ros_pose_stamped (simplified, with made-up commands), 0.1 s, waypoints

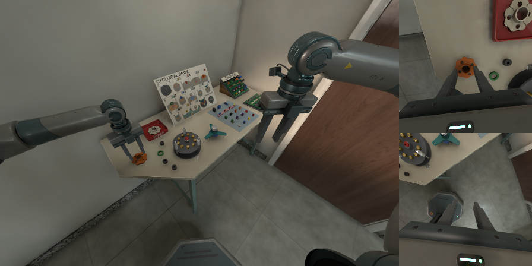R 438 -263 1008, 0 0 -100, 0 -100 0, 50. L 556 280 804, 0 0 -100, 64 -76 0, 50. Base. Camera 137 -5 1346, 71 -5 -70, -7 -100 0
right_pose: {position: {x: 0.4385, y: -0.2626, z: 1.0085}, orientation: {x: -1.000, y: 0.001, z: 0.001, w: 0.000}}
right_gripper: {position: 0.0500}
left_pose: {position: {x: 0.5563, y: 0.2798, z: 0.8044}, orientation: {x: 0.939, y: 0.343, z: 0.000, w: 0.000}}
left_gripper: {position: 0.0498}
base: {forward: 0.0000, left: 0.0000, turn_left: 0.000}

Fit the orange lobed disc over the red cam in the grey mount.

right_pose: {position: {x: 0.4385, y: -0.2632, z: 1.0080}, orientation: {x: -1.000, y: 0.001, z: 0.001, w: 0.000}}
left_pose: {position: {x: 0.5583, y: 0.2794, z: 0.7829}, orientation: {x: 0.939, y: 0.343, z: -0.001, w: -0.002}}
base: {forward: -0.0006, left: 0.0002, turn_left: 0.000}
